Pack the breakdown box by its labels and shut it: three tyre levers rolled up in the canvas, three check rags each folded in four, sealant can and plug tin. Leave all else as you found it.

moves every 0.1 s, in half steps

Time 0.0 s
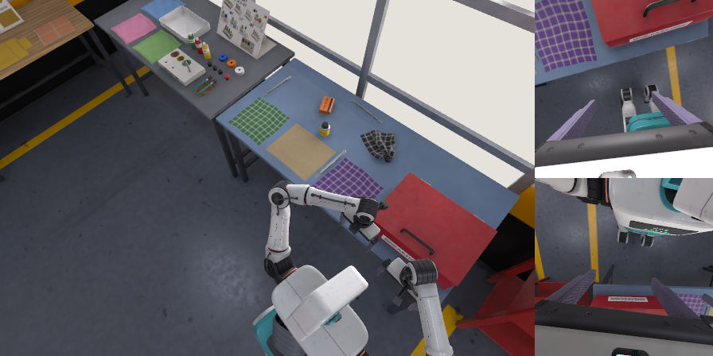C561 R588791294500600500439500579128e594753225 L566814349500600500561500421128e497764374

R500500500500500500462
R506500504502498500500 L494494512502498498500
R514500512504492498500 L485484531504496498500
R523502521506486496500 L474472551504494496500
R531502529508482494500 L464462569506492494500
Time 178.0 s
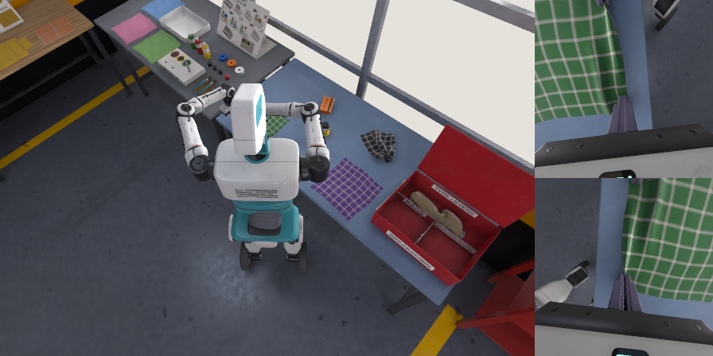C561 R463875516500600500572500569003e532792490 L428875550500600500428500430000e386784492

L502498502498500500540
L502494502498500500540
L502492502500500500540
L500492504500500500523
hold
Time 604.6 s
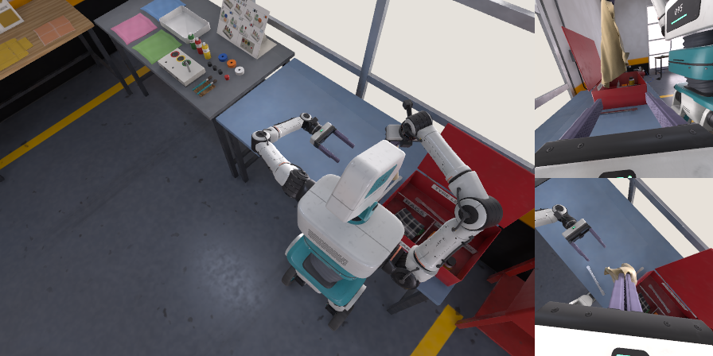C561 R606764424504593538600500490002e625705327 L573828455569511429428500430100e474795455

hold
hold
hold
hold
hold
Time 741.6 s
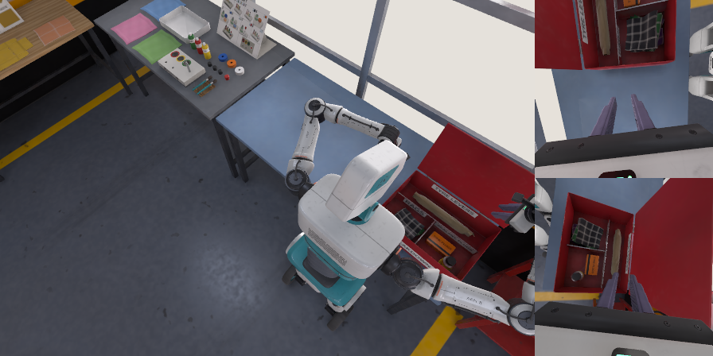C561 R691786361499589545574470561026e665760270 L608816429519598506434517427034e534757463

R480444509527496515500 L417496537496494500500e403504521
R480444509526498513500 L419496537496494500500e402510515
R480444507526498513500e489500480 L419494537496494500500e400514509
R480444507527498515500 L419494537496494498500e398516501
R482444507527498515500 L419494539496494498500
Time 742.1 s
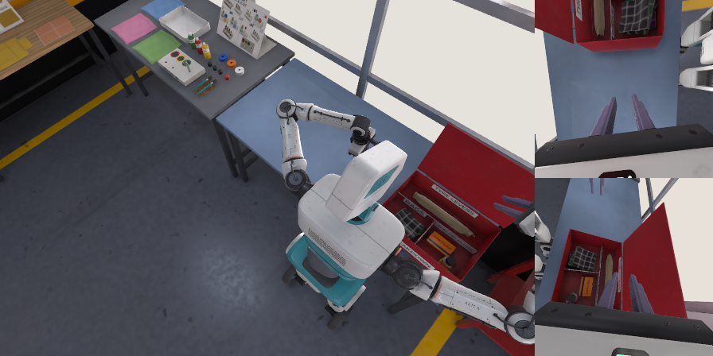C561 R686770363487574566577466554026e662761265 L585814439522598503438516423034e506760467

R482444507526496513500 L421494537496494500500
R484448505524498513500 L427494534496496500500
R484454505522498513500 L435496530496496500500
R488462504518498509500 L447498524498496500500
R492474502512498506500 L463498517
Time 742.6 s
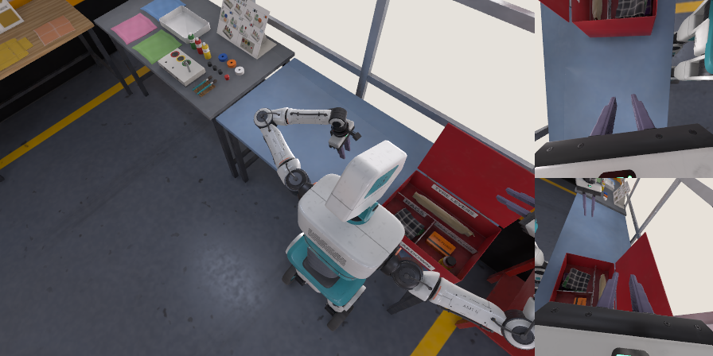C561 R682758364478557579579463549026e661763262 L568813447523597501442514420034e482766462

R496486500506500504500 L480498511500498500500
hold
L500500500500500502500
R500500502
B500500501
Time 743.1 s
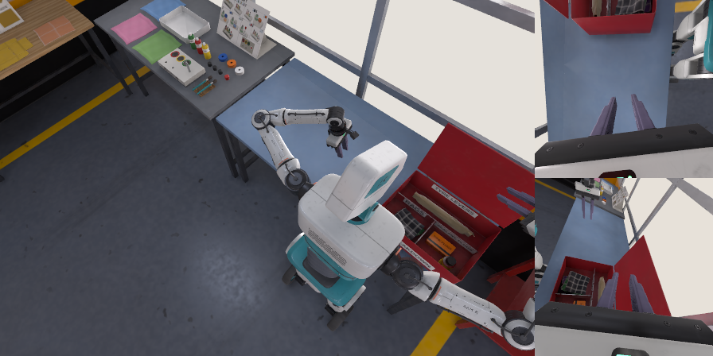C561 R682757364478556580580463548026e660764262 L566813448522597501442514420034e480766461

B500500510
B500500526
R498500502 L498500500 B500500543
B500500555
R498500502500498500500 L498500502 B500500562
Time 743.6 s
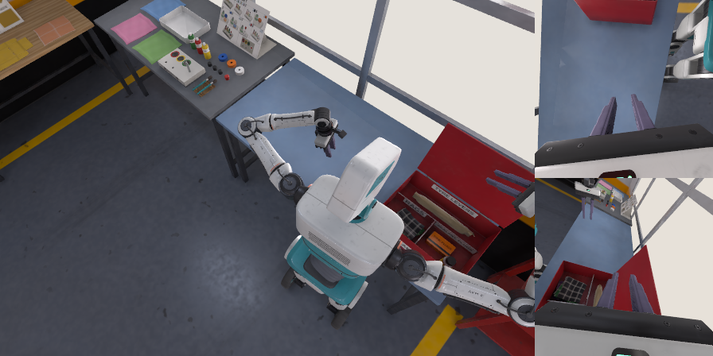C561 R678757380468556577574463557026e669764276 L553813449522598504452514413034e466766452

R500500502 L498500500 B500500563
B500500558
B500500547
R502500498 L502500500 B500500531
R502500496 B500500514
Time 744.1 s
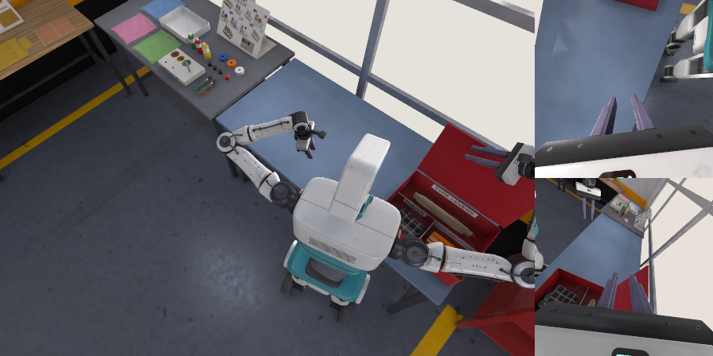C561 R667757405453556568560464571026e679763302 L531813449521597508470514406034e445766434

R504500496502502500500 L504500500
hold
hold
hold
R508500510498500506496
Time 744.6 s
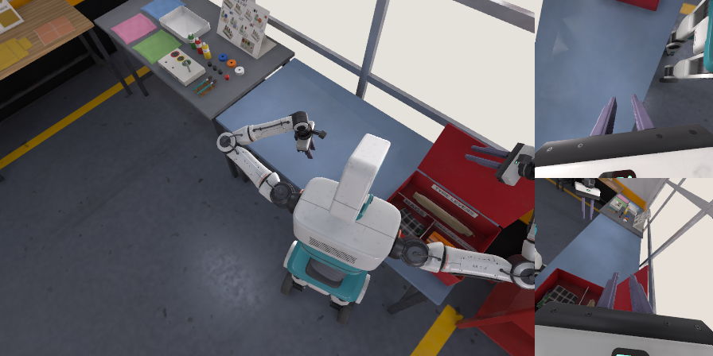C561 R667757406453555569561463570026e679764301 L531813449521597508470514406034e445766434

R521502519498502512500
R531504529497504516500
R537502535495504520500
R541502539495504522500
R541502541495504522500
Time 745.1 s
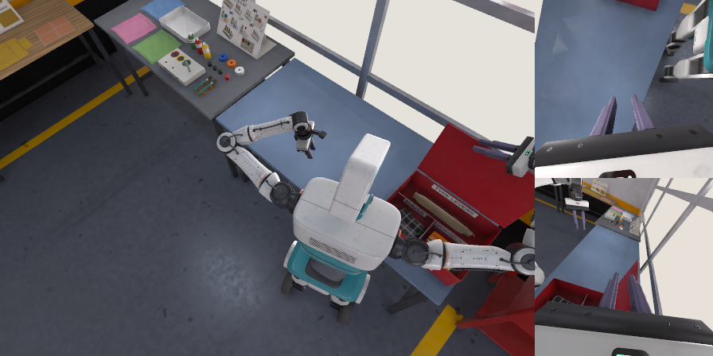C561 R677757414446549568568478570022e680762310 L531813449521597508470514406034e445766434

R539502541495504522500
R539502541497504522500
R541502539497506522500
R541504537495506520500
R539516527490504510500
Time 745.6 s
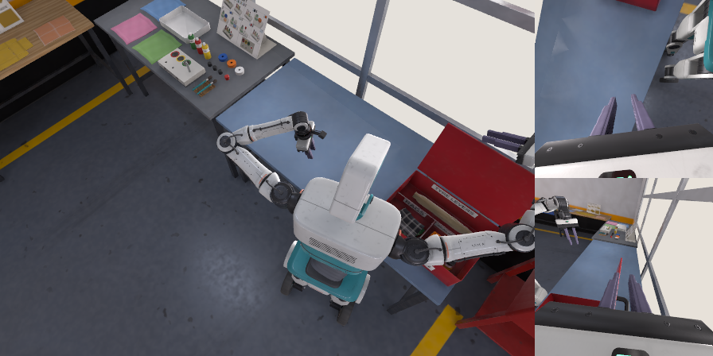C561 R688758425439540568573496568022e681760327 L531813449521597508470514406034e445766434

R534530513486504500500
R528538497484502491500
R520540485483502485500
R514534486485502484500
R510526488488500488500
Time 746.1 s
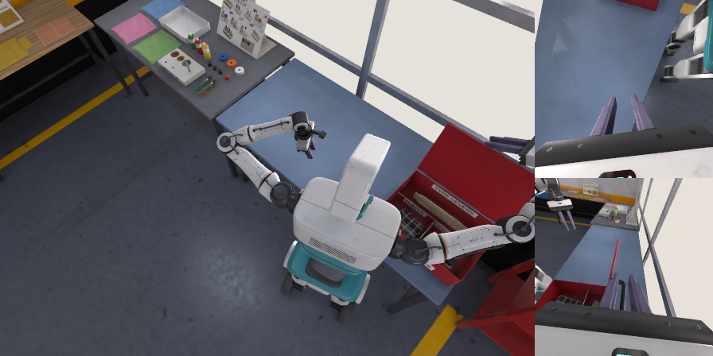C561 R694768423444555562574499567022e680757333 L531813449521597508470514406034e445766434

R506514494494500492500
hold
hold
hold
R504508498498500498500
R510514496494500494500
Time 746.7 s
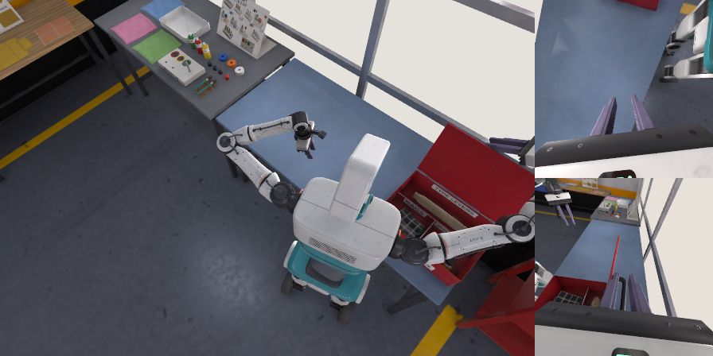C561 R694769423446558561574498567022e679757333 L531813449521597508470514406034e445766434

R516522491492500492500
R522530487490500490500
R525538483488500488500
R531544479488500488500
R535548473488502488500
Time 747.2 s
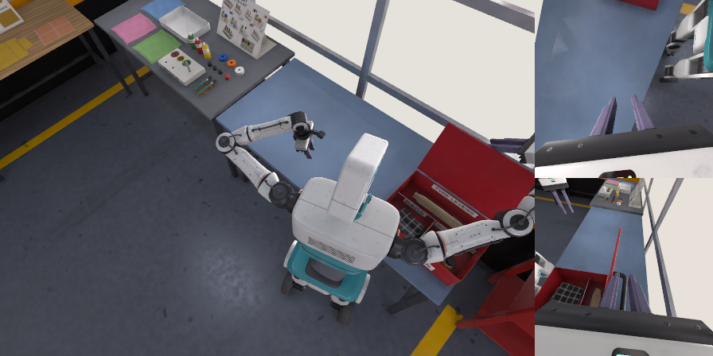C561 R695770422451566556574497568022e678754337 L530813449521597508470514406034e445766434

R539554469488502488500 L508498498
R531540475496500492500
R508510492498498494500 L500498500
hold
hold
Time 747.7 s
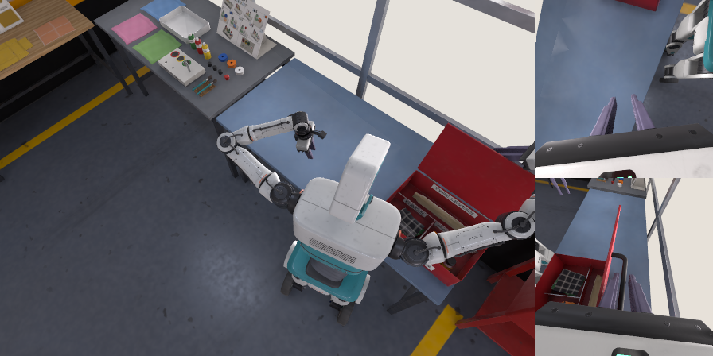C561 R701778417457574551574497567022e679755335 L531813449521597508470514406034e445766434

hold
hold
R498498500500500500494
hold
hold
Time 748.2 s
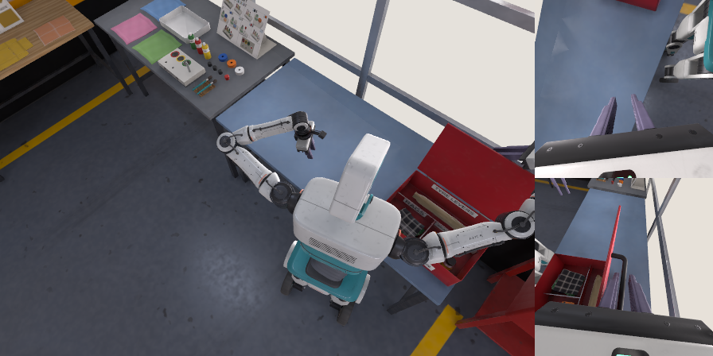C561 R701778417457574551574497567022e679754335 L531813449521597508470514406034e445766434

hold
hold
R500500500500500500494
hold
R500500500500500500496
